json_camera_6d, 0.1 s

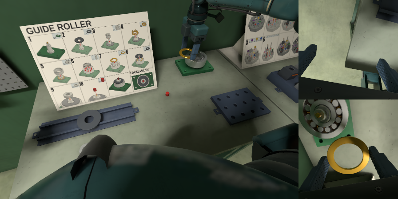R 168 -207 598, 0 62 78, 29 75 -60, 73. L -416 137 300, 0 62 78, 96 -23 18, 110. Base. Head -17 52. Camera 466, 0 -62 -78
{"right": {"position": [0.168, -0.207, 0.598], "rotation": [0.956, -0.228, 0.185, 0.293, 0.747, -0.596], "gripper": 0.073}, "left": {"position": [-0.416, 0.137, 0.300], "rotation": [-0.295, -0.748, 0.594, 0.956, -0.232, 0.182], "gripper": 0.110}, "base": [0.000, 0.000, 0.000], "head": [-0.299, 0.901]}

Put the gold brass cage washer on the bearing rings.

{"right": {"position": [0.207, -0.232, 0.618], "rotation": [0.956, -0.231, 0.181, 0.293, 0.749, -0.594], "gripper": 0.069}, "left": {"position": [-0.417, 0.137, 0.300], "rotation": [-0.295, -0.749, 0.594, 0.956, -0.232, 0.182], "gripper": 0.110}, "base": [0.000, 0.000, 0.000], "head": [-0.298, 0.901]}
